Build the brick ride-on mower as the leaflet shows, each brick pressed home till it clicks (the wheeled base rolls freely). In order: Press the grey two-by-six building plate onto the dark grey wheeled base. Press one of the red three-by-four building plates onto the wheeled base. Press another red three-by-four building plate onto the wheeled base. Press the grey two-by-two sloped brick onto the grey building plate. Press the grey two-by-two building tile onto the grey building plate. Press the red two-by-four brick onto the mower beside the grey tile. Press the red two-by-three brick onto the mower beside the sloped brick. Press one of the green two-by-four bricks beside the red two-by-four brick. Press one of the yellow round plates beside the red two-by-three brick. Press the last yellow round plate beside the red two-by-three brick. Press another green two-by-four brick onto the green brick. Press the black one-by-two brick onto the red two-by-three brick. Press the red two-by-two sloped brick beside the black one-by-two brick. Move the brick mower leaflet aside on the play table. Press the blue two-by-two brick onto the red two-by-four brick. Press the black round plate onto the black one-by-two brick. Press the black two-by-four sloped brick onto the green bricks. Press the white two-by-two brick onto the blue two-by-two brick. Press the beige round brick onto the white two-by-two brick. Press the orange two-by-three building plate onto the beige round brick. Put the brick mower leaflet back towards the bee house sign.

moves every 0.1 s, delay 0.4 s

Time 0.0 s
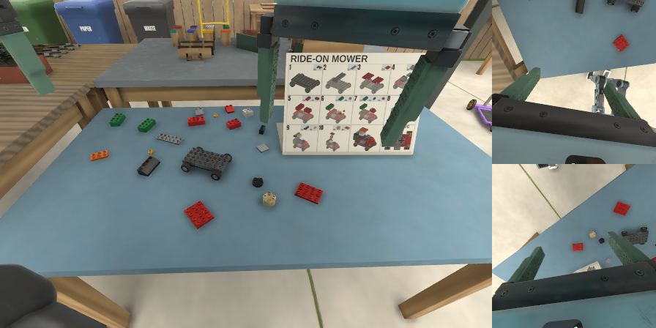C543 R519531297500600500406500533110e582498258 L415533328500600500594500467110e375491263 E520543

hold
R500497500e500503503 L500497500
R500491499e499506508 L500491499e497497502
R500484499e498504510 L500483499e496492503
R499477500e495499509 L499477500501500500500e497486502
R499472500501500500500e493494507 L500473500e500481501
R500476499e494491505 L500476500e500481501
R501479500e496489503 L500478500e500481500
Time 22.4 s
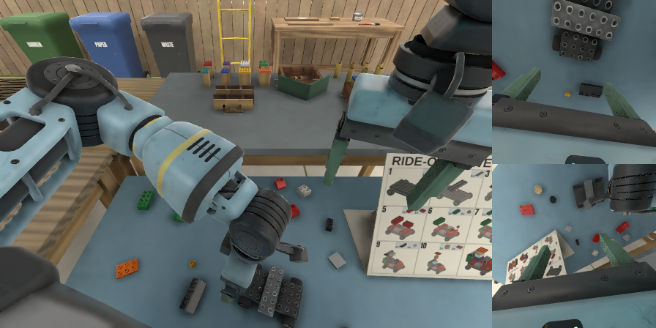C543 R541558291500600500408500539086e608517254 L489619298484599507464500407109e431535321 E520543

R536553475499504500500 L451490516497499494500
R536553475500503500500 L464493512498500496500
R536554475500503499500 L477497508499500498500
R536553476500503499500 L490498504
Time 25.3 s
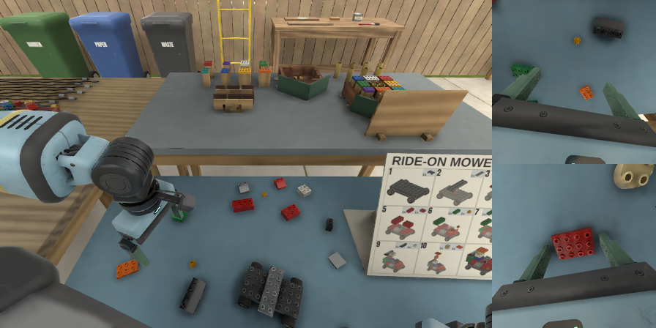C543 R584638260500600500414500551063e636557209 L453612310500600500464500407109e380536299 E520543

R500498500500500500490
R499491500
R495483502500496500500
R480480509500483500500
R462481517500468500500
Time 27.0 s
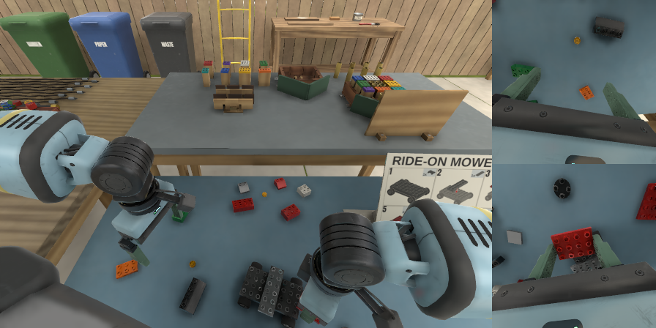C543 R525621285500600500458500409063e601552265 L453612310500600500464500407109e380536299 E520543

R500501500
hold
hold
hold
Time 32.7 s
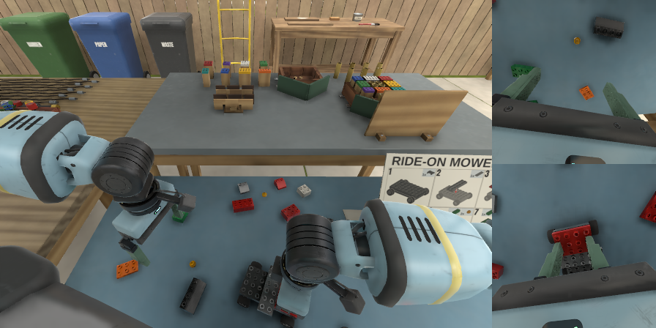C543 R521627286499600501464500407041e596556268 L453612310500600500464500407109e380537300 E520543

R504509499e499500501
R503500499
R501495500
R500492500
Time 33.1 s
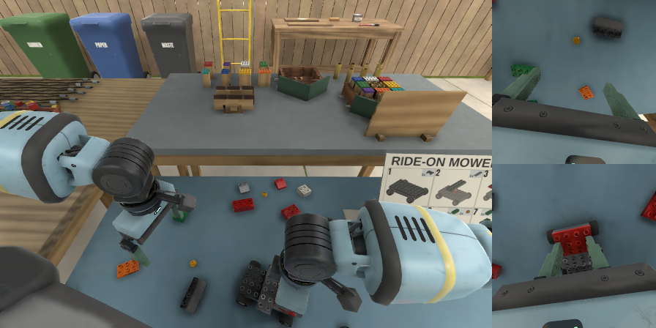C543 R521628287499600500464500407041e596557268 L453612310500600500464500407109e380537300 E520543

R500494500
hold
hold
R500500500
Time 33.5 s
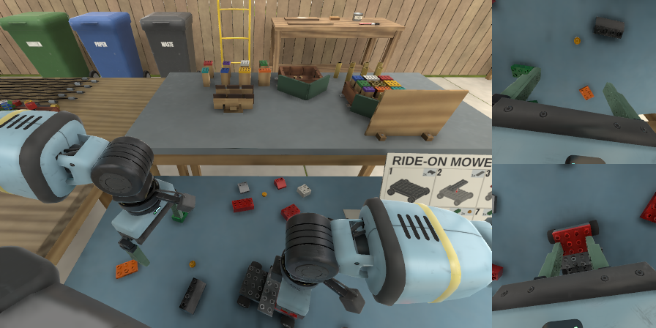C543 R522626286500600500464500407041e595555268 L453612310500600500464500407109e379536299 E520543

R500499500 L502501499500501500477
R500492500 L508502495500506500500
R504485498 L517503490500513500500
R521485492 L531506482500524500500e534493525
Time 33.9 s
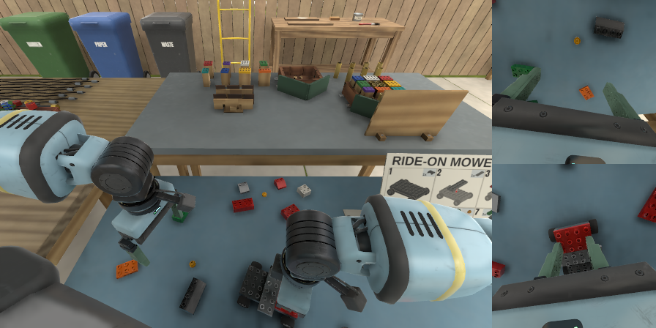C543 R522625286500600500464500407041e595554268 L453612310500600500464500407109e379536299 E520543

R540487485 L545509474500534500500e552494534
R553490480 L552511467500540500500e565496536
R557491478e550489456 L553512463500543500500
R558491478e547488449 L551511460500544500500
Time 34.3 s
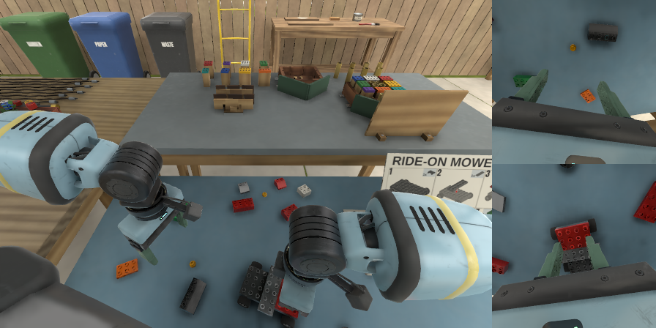C543 R528620284500600500464500407041e600552266 L464614304500600500440500420086e388535306 E520543

R557490479e542488444 L549511457500544499500e577510517
R558494477e538493440 L544514452500545500500e576515509
R557491479e532492436 L540512449500545500500e577513501
R554492479e525494436 L534511444500544499500e576512492
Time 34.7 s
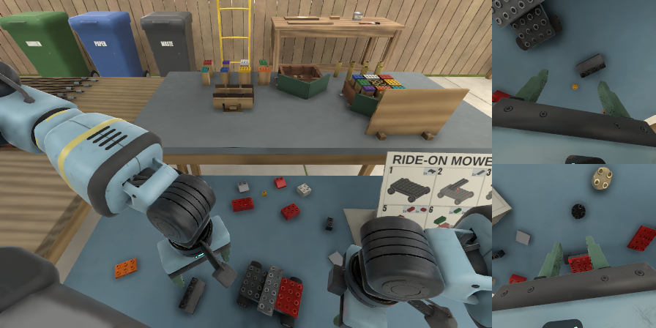C543 R549616276500600501464501407041e620546247 L484618290500600500406500465086e419534319 E520543

R549493481e517496441 L528511442499543499500e572511485
R536495485 L524511443499541500500
R523496491 L521511448500537500500
R511498497 L515513465500525499500
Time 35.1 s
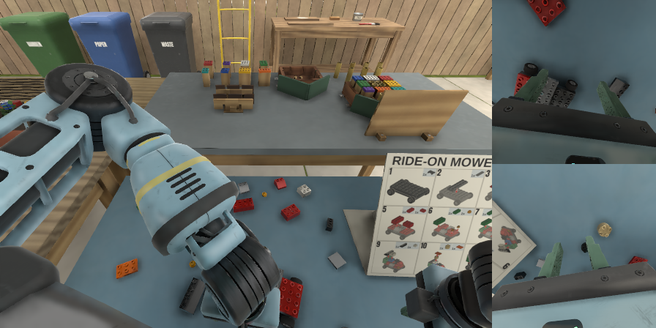C543 R574613267500600500464500407041e634543220 L501624268500600500405499531086e452540320 E520543

L507514483499512499500
L502509495499504500500
hold
hold
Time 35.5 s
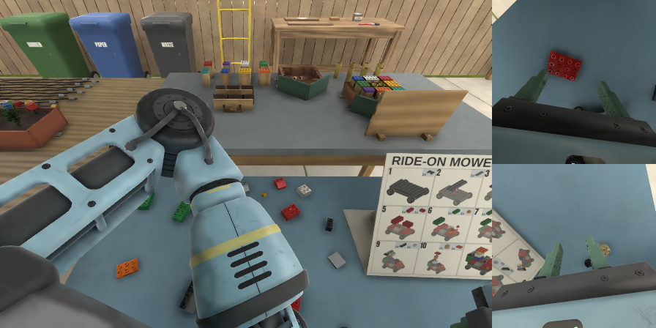C543 R585611262500600500464500407041e637543206 L511629247500600501434500575086e478545311 E520543

hold
L502508500
L505516501
L504519501
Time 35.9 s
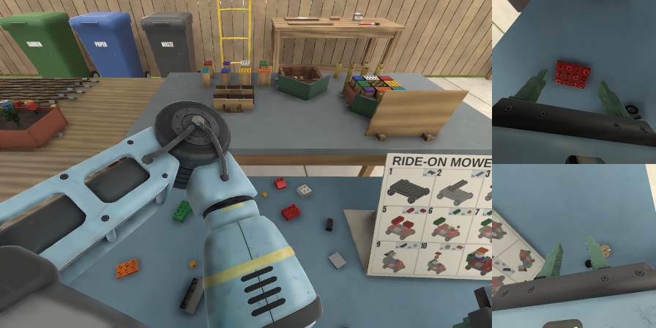C543 R585611262500600500464500407041e637543206 L511631245500600500437500578086e480546309 E520543

L502516500
L500510500
hold
hold
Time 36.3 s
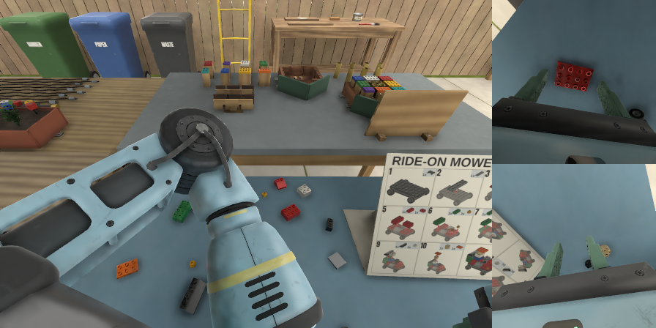C543 R585611262500600500464500407041e637543206 L513636245500600500437500578086e481550309 E520543

hold
L500500500500500500460
L500500500500500500460
L500500500500500500460
L500500500500500500460
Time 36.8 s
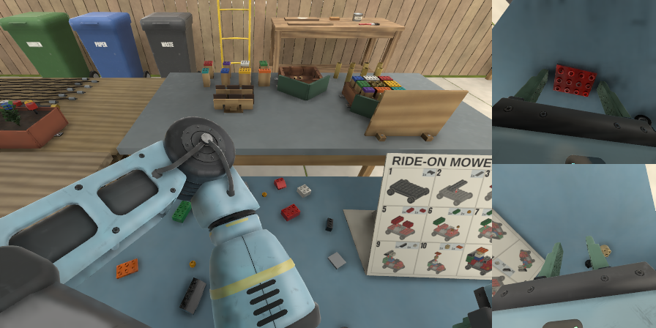C543 R585611262500600500464500407041e637543206 L513639245500600500437500577086e481552308 E520543

L500500500500500500490
L500500500500500500490
L500495500500500500490
L500485501
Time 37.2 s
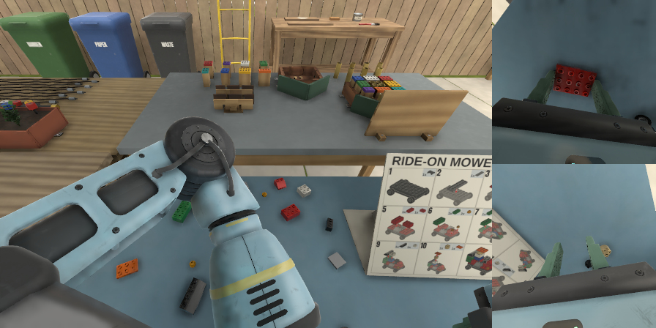C543 R585611262500600500464500407041e638543206 L513639245500600500437500578063e481552308 E520543

L499475507501491500500
L496467518500477500500
L494470528500464500500
L493480536500456500500e462487518
L492488539500451500500
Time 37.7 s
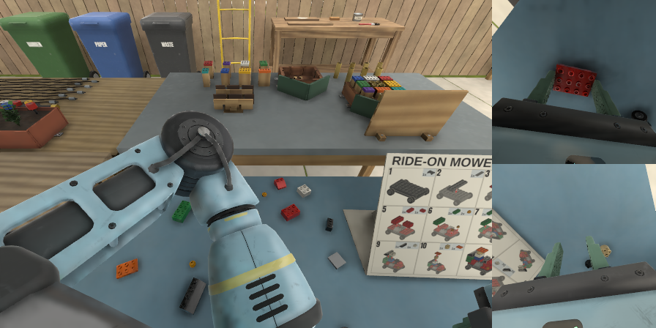C543 R585611262500600500464500407041e637543206 L513633247500600500433500574063e479548310 E520543

L492490540500450500500
L492491540500450500500
L492491541500450500500e461495508
L492491540500450501500e464494506
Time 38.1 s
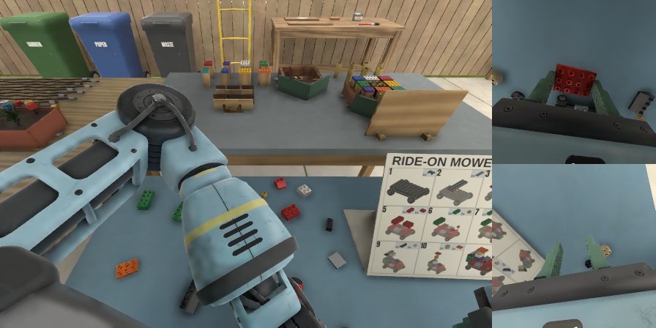C543 R585611262500600500464500407041e637543206 L510623261500600500402500520063e463542317 E520543

L492490540500450500500e466496503
L493496537500453500500e470500502
L494507532500459500500e478506501
L495517523500471500500e487511500
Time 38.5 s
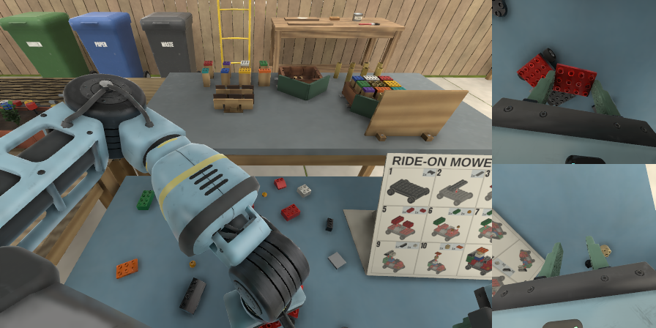C543 R585611262500600500464500407041e638543206 L506619279500600500415500447063e445541321 E520543

L498521512500486500500
L500516503500496500500
L500508500
hold
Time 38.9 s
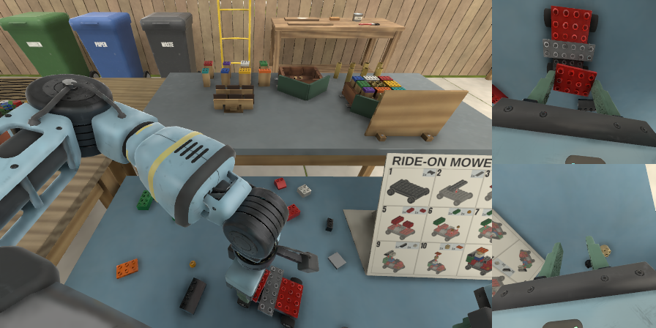C543 R585611262500600500464500407041e638543206 L503621292500600500460500408063e435543322 E520543

hold
L502504500
L504508501
L504509501
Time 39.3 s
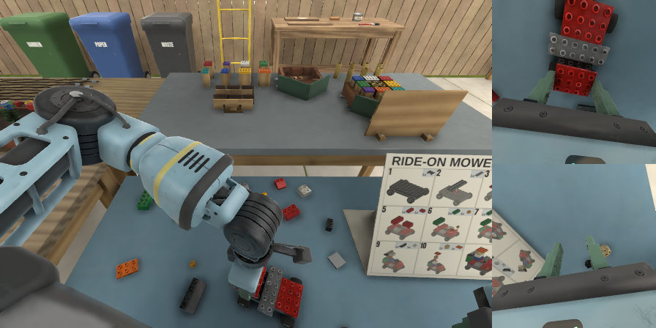C543 R585611262500600500464500407041e638543207 L503626293500600500463500407063e435546322 E520543

L502506500
L501504499
L501503499
hold
L501502500
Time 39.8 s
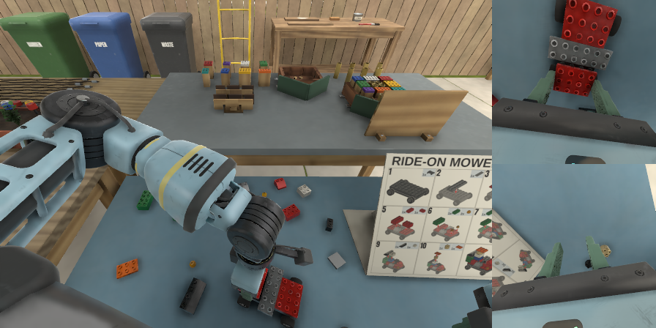C543 R585611262500600500464500407041e637543206 L504629294500600500463500407063e437548322 E520543

hold
L500502500
L500502501
hold
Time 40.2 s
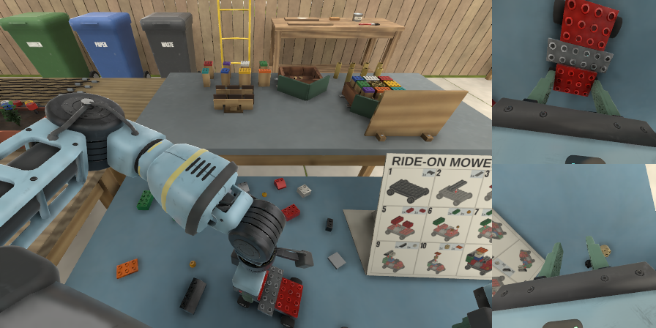C543 R585611263500600500464500407041e637543207 L505630293500600500463500407063e437549322 E520543

L501501502
hold
L500502501
L499503499
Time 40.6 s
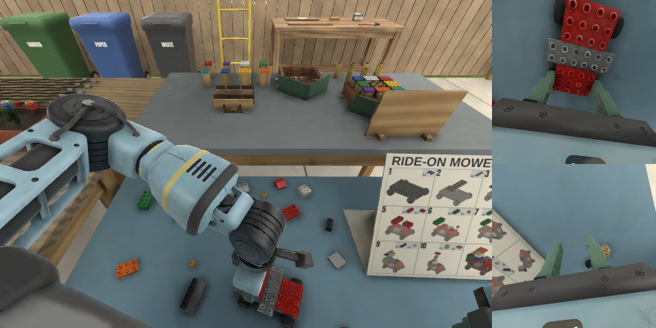C543 R585611263500600500464500407041e638543207 L505630293500600500463500407063e437549322 E520543

L499506499
L499509500
L499512500
L499515500
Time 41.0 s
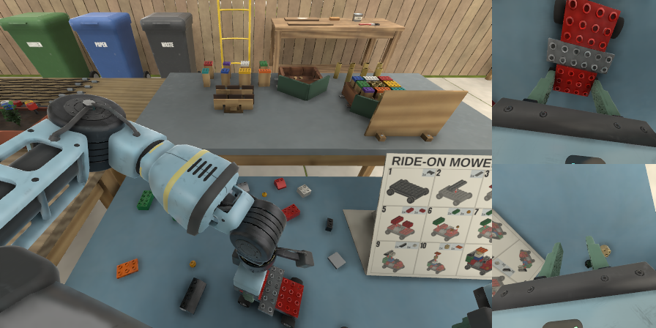C543 R585611263500600500464500407041e638543207 L505630294500600500463500407063e437549322 E520543

hold
hold
L498507501500499501500
L497502501
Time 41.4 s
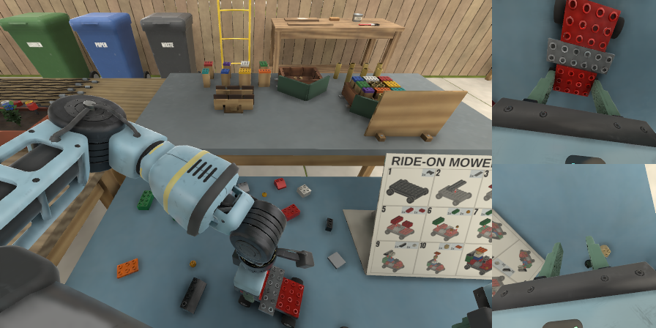C543 R585611263500600500464500407041e638543207 L505631294501600500463501407063e438550322 E520543

L498501500
L499501500
hold
hold
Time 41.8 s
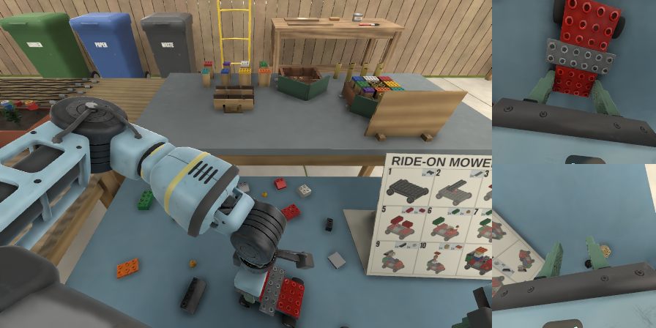C543 R585611263500600500464500407041e638543207 L505631294501600500463500407063e437550322 E520543

hold
L500501500500500501510
hold
hold
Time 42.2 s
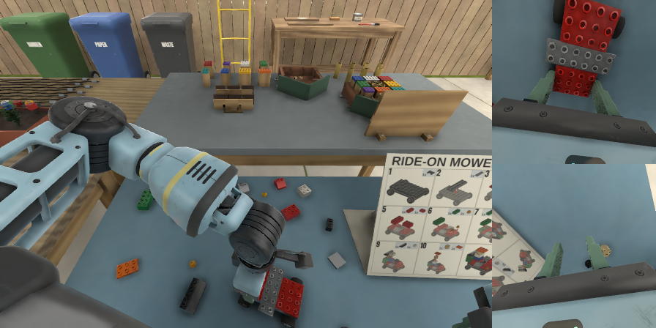C543 R585611263500600500464500407041e638543207 L505631293501600500463500407063e437550322 E520543

hold
L500499500
L500495500
L500491500
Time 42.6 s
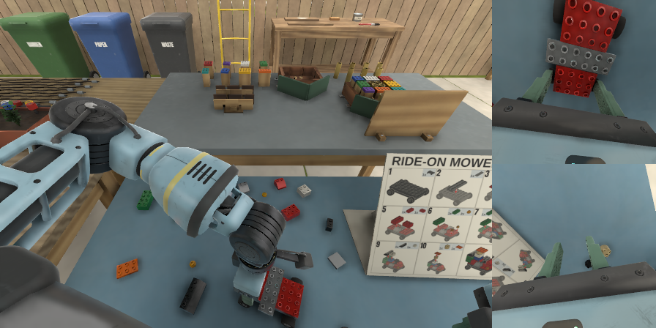C543 R585611262500600500464500407041e638543206 L505632293500600500463500407073e438550321 E520543

L500489500
L500490500e499490501
L500494500
hold
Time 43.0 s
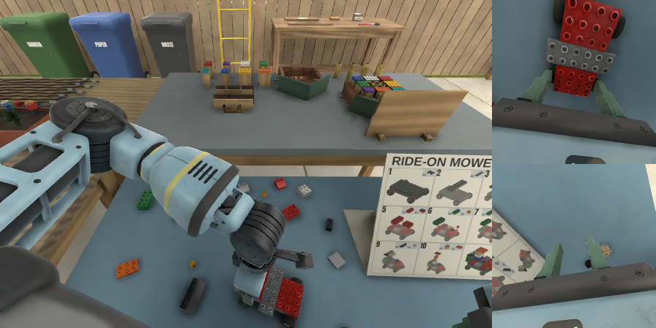C543 R585611262500600500464500407041e637543206 L505630293500600500463500407073e437549322 E520543

hold
hold
L500500500500500500468
hold
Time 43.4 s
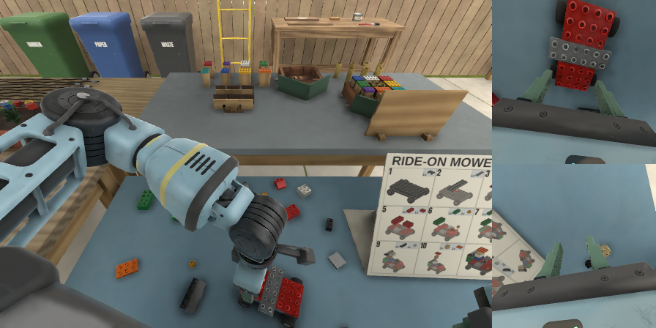C543 R585611262500600500464500407041e637543206 L505627293500600500463500407073e437546322 E520543

hold
hold
hold
hold
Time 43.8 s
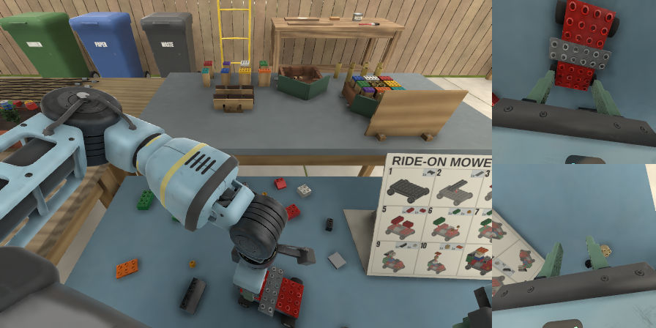C543 R585611262500600500464500407041e637543206 L505627293500600500463500407050e437546322 E520543

L500501500
L500504500
L501508500
L501512500
L500514500
L498520501
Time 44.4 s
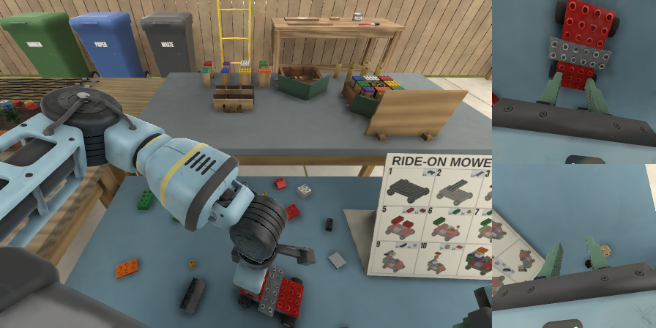C543 R585611262500600500464500407041e637543206 L505627293500600500463500407041e437547322 E520543

L497522501
hold
L500501502500500500500
hold
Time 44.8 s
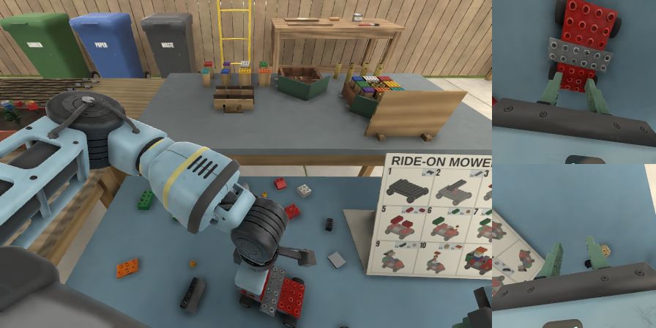C543 R585611263500600500464500407041e638543207 L506629294501600500463500407041e438548322 E520543

hold
L500501499
hold
hold
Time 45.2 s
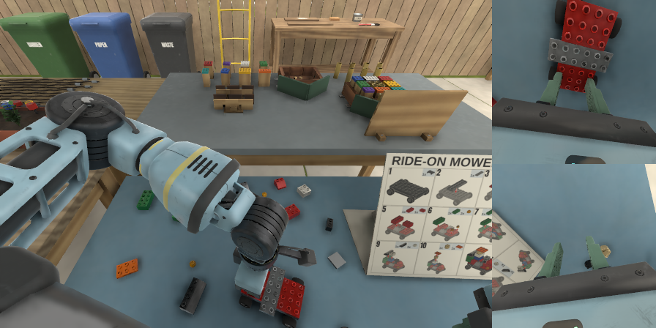C543 R585611262500600500464500407041e637543206 L506628293501600500463500407041e438548321 E520543

hold
L499492500500500500513
L498485506500502501500
L496487529502509503500
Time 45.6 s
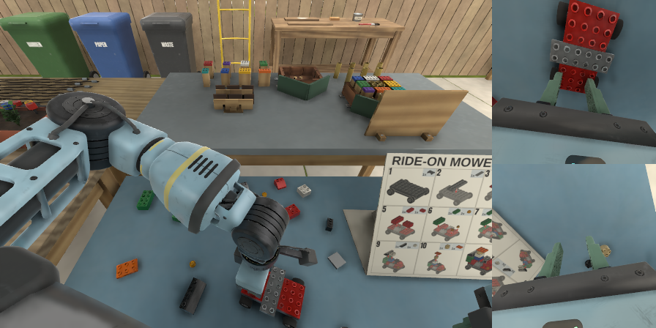C543 R585611262500600500464500407041e637543206 L506628294501600500463500407041e438548322 E520543

L492496551503516505500e491487500
L490500564504520506500e491489500
L490501568504522507500e495493500
L491502569505522507500e500496500
